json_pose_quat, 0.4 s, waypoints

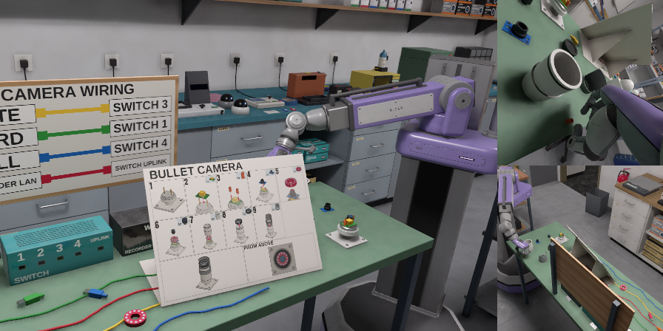R 486 -414 25, 10 -29 -95, 94 33 0, 6, tips 18 29 104, 18 66 105, 6 36 87, -9 31 79, -18 33 71. Base. Camera 1721 191 604, -82 -46 -35, -51 86 8
{"arm": {"position": [0.486, -0.414, 0.025], "rotation": [0.127, 0.572, 0.805, -0.091], "gripper": 0.006, "thumb": [0.018, 0.029, 0.104], "index": [0.018, 0.066, 0.105], "middle": [0.006, 0.036, 0.087], "ring": [-0.009, 0.031, 0.079], "little": [-0.018, 0.033, 0.071]}, "base": [0.000, 0.000, 0.000]}

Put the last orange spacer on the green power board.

{"arm": {"position": [0.486, -0.413, 0.002], "rotation": [0.125, 0.574, 0.804, -0.093], "gripper": 0.007, "index": [0.018, 0.065, 0.105], "middle": [0.006, 0.036, 0.086], "ring": [-0.008, 0.032, 0.078], "little": [-0.018, 0.033, 0.070]}}
